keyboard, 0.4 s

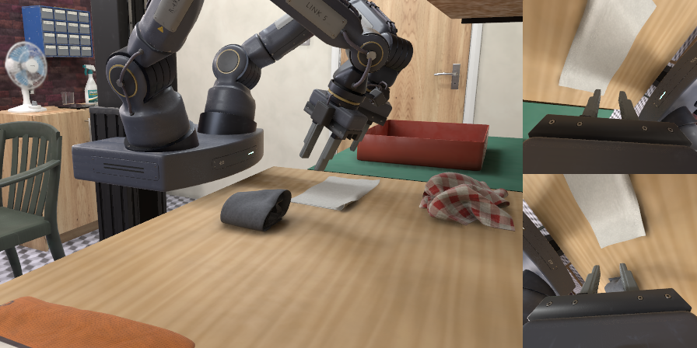R 101 179 914, -37 90 22, 57 40 -72, 36. L 196 178 1112, -37 91 20, -92 -39 3, 33. Base. Camera 281, 0 22 97, 100 0 0

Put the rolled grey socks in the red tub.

R> a32 r3 s39 k12 e23 l5 z69 L> a5 r2 s32 i3 q27 l13 z23
